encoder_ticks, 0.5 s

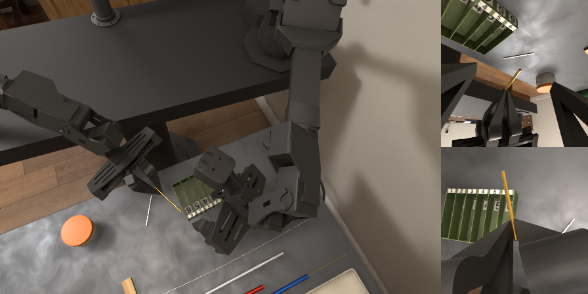R joints 59 34 78 -18 35 -137, 407 30 101, 44 38 -81, 49 -86 -13, 3. L joints 27 45 52 38 87 -117, 483 110 129, -33 -52 -78, 67 -72 19, 66. Camera 603 85 644, -41 16 -90, 32 95 3
2716,2430,2936,1842,2451,488,3,2359,2564,2641,2482,3042,718,66

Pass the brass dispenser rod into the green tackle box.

2771,2583,2659,1822,2701,717,0,2318,2564,2606,2480,3086,704,66
